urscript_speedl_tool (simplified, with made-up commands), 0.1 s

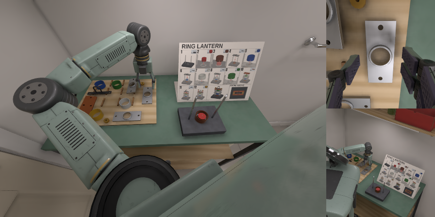R -95 399 484, 0 100 0, 100 0 4, 64. Base. Head -27 52. Camera 481, 0 79 62, 100 0 0

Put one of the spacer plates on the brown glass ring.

speedl(in_tool([-0.001, -0.004, 0.142, 0.00, 0.00, 0.00]), a=5)
rq_move(105)
set_base([0.000, 0.000, 0.00])
set_head([0.00, 0.00])
